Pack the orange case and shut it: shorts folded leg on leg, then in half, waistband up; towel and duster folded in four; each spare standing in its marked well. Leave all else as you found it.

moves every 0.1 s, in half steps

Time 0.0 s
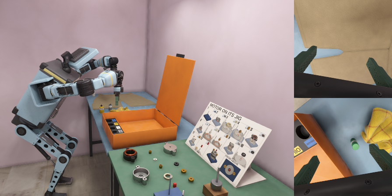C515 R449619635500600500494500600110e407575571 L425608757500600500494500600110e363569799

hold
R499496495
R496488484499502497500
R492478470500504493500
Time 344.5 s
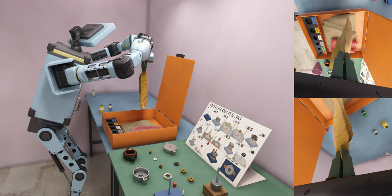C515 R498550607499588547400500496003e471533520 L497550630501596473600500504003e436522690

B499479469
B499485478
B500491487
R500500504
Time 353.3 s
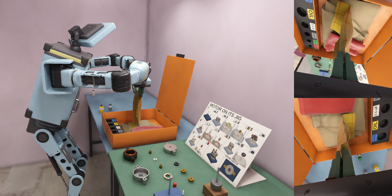C515 R494593592492597523406500465003e470549508 L485593615517588456594500535003e435545704

R524520507 L523518508
R521520507 L522520510
R521520507 L522520510
R524520507 L523520508
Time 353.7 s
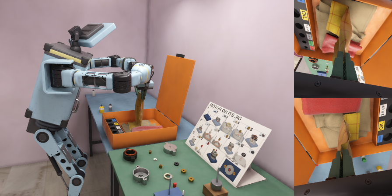C515 R498597594492597523406500465003e470551512 L490597617517588456594500535003e436547704

R524520507 L523520508
R522520506 L523520508
R521520507 L522518510
R523520508 L522520510
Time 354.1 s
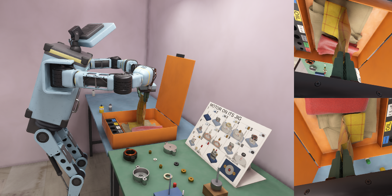C515 R503601596492597523406500465003e471554515 L494601619517588456594500535003e437550703

R524518507 L522520510
R524520507502500501500 L523520508
R522520506 L523518508502498501500
R522520506 L523520508
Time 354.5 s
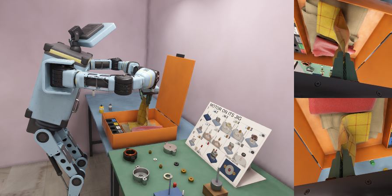C515 R508606598491597524406500465003e472556519 L499606621517589457593500536003e438553701

R523518508 L522520510
R523520508 L522520510e505504491
R523520508 L522518510
R522520506 L523518508
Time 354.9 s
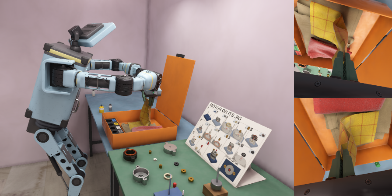C515 R513610600491597524406500465003e472558524 L504610623517589457593500536003e439555699

R520518505 L521518507
R518514505 L518514508
R514512503 L512510507
R508508502 L509508505
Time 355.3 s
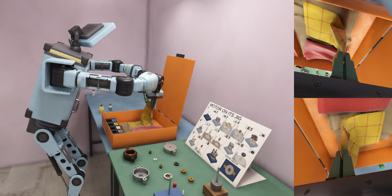C515 R516613601491597524406500465003e472559528 L507613624517589457593500536003e440557697

R504504500
hold
R501500498502498501500 L502500501
hold
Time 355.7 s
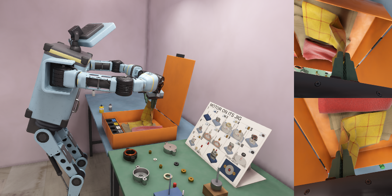C515 R516613601491597524407500464003e472560529 L508613624517589457593500536003e440557697

R501500498500500500500
hold
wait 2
R503498499501500498500 L503498502501500498500
R506496501503500495500 L505496503503500495500
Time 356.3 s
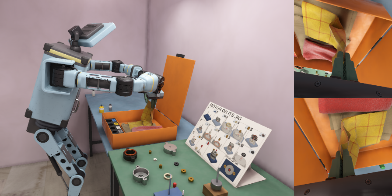C515 R517614601491597524407501464003e472560528 L508613624517589457593499536003e440557697

R511496501502500492500 L510496503504500493500
R514494503503500490500 L514494503505500491500
R519494504505500487500e501490489 L519494506505500487500
R520492505506500485500 L521492507506500485500
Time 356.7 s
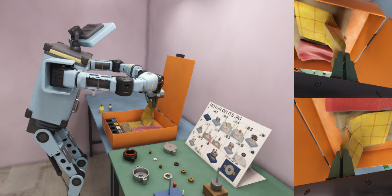C515 R520613602499596527407509464003e472559527 L511612625523589460593492535003e441556697

R520494505506500485500 L519492506506500485500
R522492506506502485500 L520492505505500487500
R518494505505502487500 L518496505505500487500
R516494504504500489500 L516496504504500489500
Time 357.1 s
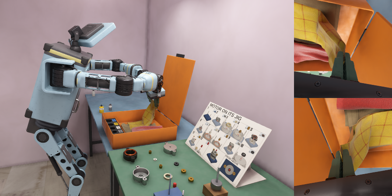C515 R524611603509595531408520466003e472559525 L515611626532588464592481535003e441555697

R512496502502500492500 L511496504505500491500
R508498502503500495500 L510496503503500495500
R504498500502500497500
hold
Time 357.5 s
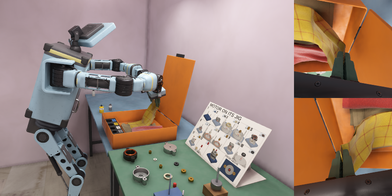C515 R526611604513594533409524466003e472559524 L517610626536587465591476534003e441555696

hold
R500500500
hold
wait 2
R503504502501500498500 L503504502502500497500
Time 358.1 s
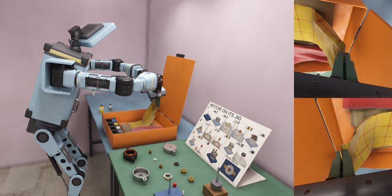C515 R526611604513594533409524466003e472559524 L517610626536587466591476534003e441555696

R507508504500500496500 L507508504501500494500
R510514506502498492500 L510514506502500492500
R512518507503498490500 L512518507503500490500e499502502
R511524504504500489500 L511524504505500487500e499502502
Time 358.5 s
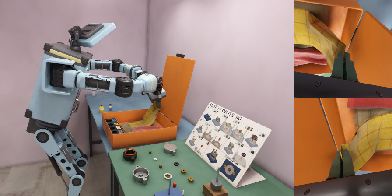C515 R528614605518592534411530466003e472560525 L519614628541585468589470533003e441556696

R510526503505500487500 L508526502503500486500
R503528502507500488500 L502528501505498487500
R497530501507500488500 L498528499505498487500
R493530496507498488500 L495528497507500488500
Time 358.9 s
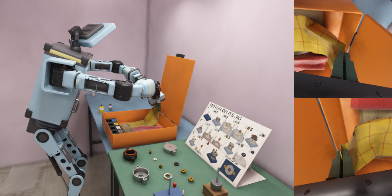C515 R528620605527588538414540467003e471565521 L520620628550582471585460533003e440558697

R490528497506498490500 L492530498506500490500
R489524496504500493500 L489524496504500493500
R486520497505500496500 L486520497505498496500
R481518494504498500500 L482516495504498500500
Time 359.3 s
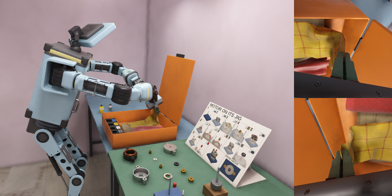C515 R526625604530586542416545468003e469568516 L517625627554580475583455532003e440561697

R477516492502498504500 L477518492505498503500
R475514491502498504500e495500481 L474516490504498505500
R472514489502498504500 L471514490502498504500
R469512489502498504500 L469512489502498504500
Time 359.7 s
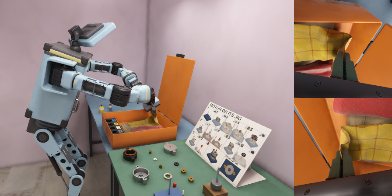C515 R520628602527586544416543468003e468569512 L511628625552583477584456532003e440562697

R467514488501498505500 L469512489502498504500
R469510489502498504500 L470512488504498505500
R472510489502498504500 L472512489503498506500
R471514490501498505500 L472514489503498506500e505498496
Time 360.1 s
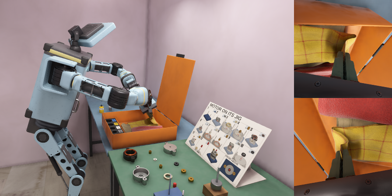C515 R513631600524586545415541468003e466571507 L505631622549585480585459532003e440563696

R471516490502498508500 L471514490502498508500e506498494
R471514490501498510500 L471514490502498508500e504500493
R473512491501498510500 L474512490502498508500
R474514490501498510500 L472516489503498511500
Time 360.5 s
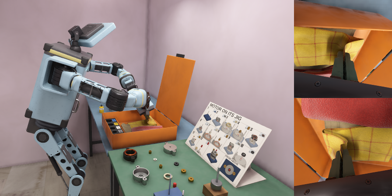C515 R507634598517587547413535467003e465573504 L499634620544588482587464533003e441563695

R471516490501498510500 L471518490503498511500
R471514490502498508500 L473516491503498511500
R471514490501498510500 L473514491503498511500
R474514490501498510500 L471514490503498511500
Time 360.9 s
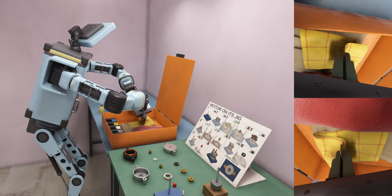C515 R501637596511587548411530466003e463575501 L493637618537592485589470534003e442564693

R473514491501498510500 L472514489502498508500
R471514490501500510500 L472516489502498508500
R472512489502500508500 L474514490501498510500
R475512491502498508500e495500488 L474512492500500509500
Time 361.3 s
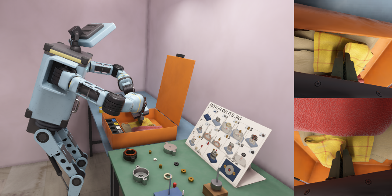C515 R495640593505587549409524466003e462577498 L487640615531594486591476534003e442566691

R479512493500498507500 L479510493500500507500
R485508494499500506500 L484510496501500505500
R487506495500500504500 L489506496
L492504498501500503500
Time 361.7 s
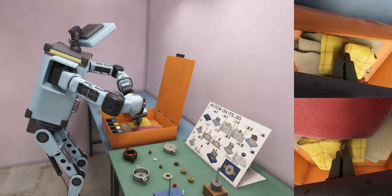C515 R492642592501587549409521465003e461577497 L484642614528595486591478534003e442567690

hold
hold
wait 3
R498500499
R498502499 L498502499
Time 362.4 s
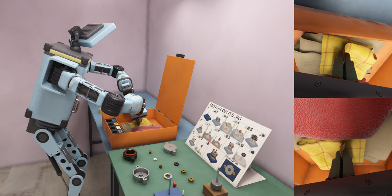C515 R492642592501587549409521465003e461577496 L483642614527595487592479534003e443567690

R497504498499500502500 L497504498499498502500
R495506497 L495506497
R493508496500500504500 L494506499501500503500
R493508496 L492508498500500504500
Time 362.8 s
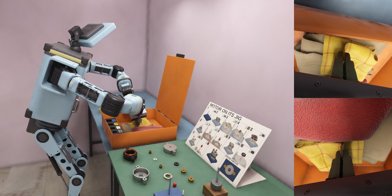C515 R491643592500587549408519465003e461577496 L482643614526596486592480535003e443568690

R493506496499500502500 L495508497
R493504496499500502500 L497506498501500503500
R497504498 L496504500
R498504499499500502500 L496504500
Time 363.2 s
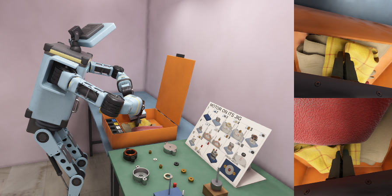C515 R490644591499588548408518465003e460578496 L481644613524596487592482535003e443569689

hold
hold
hold
R498498499500500500510 L500500500499498502510
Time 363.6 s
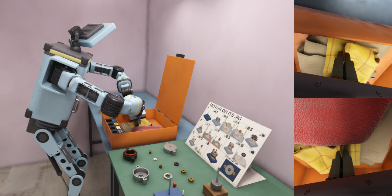C515 R489644591498588548408517465003e460578496 L481644613524596487592482535004e443569689

R498498499500500500515 L500498500499498502515
hold
R499498502500500500509 L498498499500500500509
R497498501
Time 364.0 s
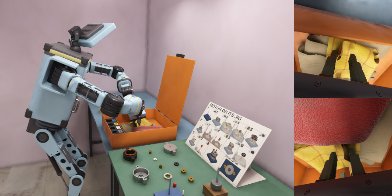C515 R489644591498588548408517465027e460578496 L481644613523596486592483536027e443569689

R498498499500500500509 L498498499502500501509
Le504490498
R500498500
hold
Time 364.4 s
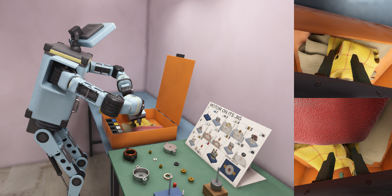C515 R489644591498588548408517465036e460578496 L481644613523596487592483536036e443568689

hold
hold
R497496498 L497494498499500502503
R495490497502500501505 L495488497499500502506
R493484496501500503500 L492482498499500502500
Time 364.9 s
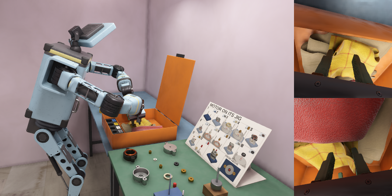C515 R488642590498588548408517465041e460577495 L480642613522597487592484536042e443567689

R491478495498500503508 L489478496499502502504
R490472494498500503500 L489472496498502503500
R491470492498500503500 L490470497498500503500
R493470492497500505500 L492468498497500505500
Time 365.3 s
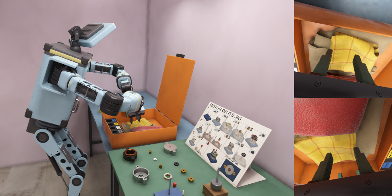C515 R486636589496588547407514465046e460575493 L478636612520597485593486535046e443564690

R496468491495500504500 L491468500497500505500
R498468492495500504500 L493466500497500505500
R499468490494500506500 L494466503499500506500
R500468488494500506500 L493468505499500506500
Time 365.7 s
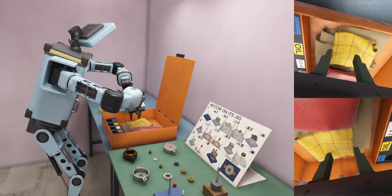C515 R486629587493590543407509465046e461571492 L476629612516597484593491535046e443561692

R500468488494500503500e505474499 L493468505499500506500
R501468487494500503500 L493468508499500506500
R502466485494500506500 L492466509497500505500
R502468485494500506500 L491468511497500505500e494478515
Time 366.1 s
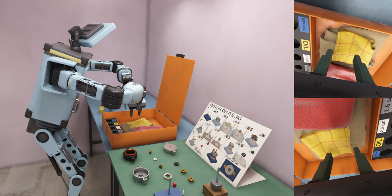C515 R486622584490591539407505465046e461566491 L474622614512598482593495536046e442558695

R502466485495500504500 L493468512499500506500
R503468486495500504500 L494470510499500506500
R502474488495500504500 L494476510497500505500
R503480490496500502500 L495482509498500503500
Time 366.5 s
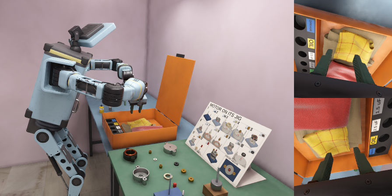C515 R486616581487592536407501464046e462563491 L473616616508598480593499536046e440554697

R502486492 L497486505
L499492502
R501498498499500502500
hold
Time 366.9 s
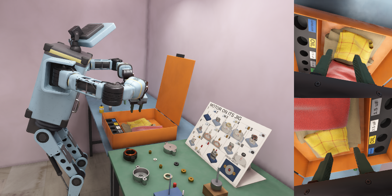C515 R487615580486593535407500464046e462562490 L473614617508598480593500536046e440553698

hold
R497500505498502499500 L493500512
R496500511497504498500 L486498524
R491500520495508497500 L480494539502500501500
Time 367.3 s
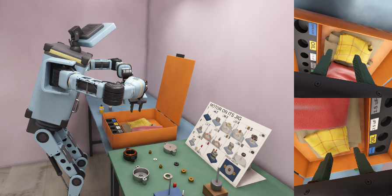C515 R486615582488593534406500467046e462561492 L471614620508598480593500536046e438553701

R490500526494510499500 L474494550502500501503
R486500533491512500500 L468494560
R483500538489514499500e518486538 L464494567502500501500e451490557
R481500542490516497500e518484540 L462496570e447488557
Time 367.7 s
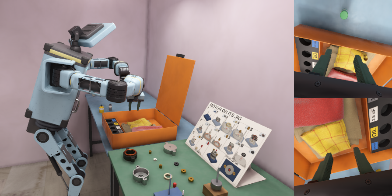C515 R483615589492595529403499476046e466560498 L464613633508598482593500536049e430552711

R481498542490516497500 L460496569
R480500544489514499500 L461498568502502504500
R479498545490514497500 L462496566503502502503
R479502548490516497500 L462500566
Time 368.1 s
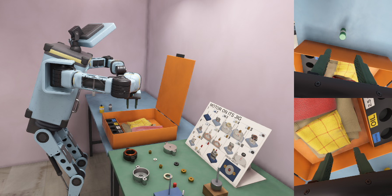C515 R478615599497597522401500487046e469558508 L455612648507598483594500535052e416551723

R477502549489516499500 L462500566502500501500
R476500551491516500500 L462502566
R476502551491516500500 L463504564
R476508553491516500500e505494567 L463510562502500501500
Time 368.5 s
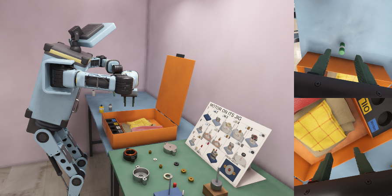C515 R473615610500599515400500499046e472557522 L447613662506598483594500535052e400552732

R475512555493516500500e503496571 L463516562
R472518558493518500500 L463522562
R471526559492518502500 L463530562
R471528564493518500500 L464536560
